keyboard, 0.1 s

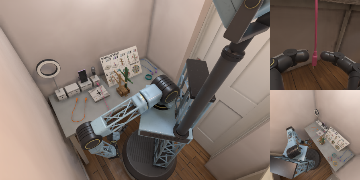R -118 1246 674, -10 11 99, 99 -3 10, 22, tips 0 -24 158, 30 124 157, 0 21 160, -30 125 157. Camera 1902, 5 74 67, 100 -7 0

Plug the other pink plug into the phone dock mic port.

> d1 w1 x5 thumb 0 4 0 middle 0 -4 0
